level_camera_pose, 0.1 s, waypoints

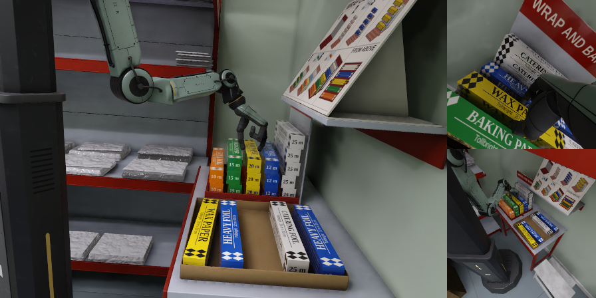R 126 276 1149, -1 100 0, 100 1 -1, 27, tips 19 25 148, 19 87 150, 8 54 76, -13 52 67. Base. Camera 1210, 2 25 97, 100 -7 0
R532569537499600500600501499027t500500500i500500500m500500500r500500500 B500500500

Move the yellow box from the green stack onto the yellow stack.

R532565535500600500600500499029i500501500m500499501r500500502
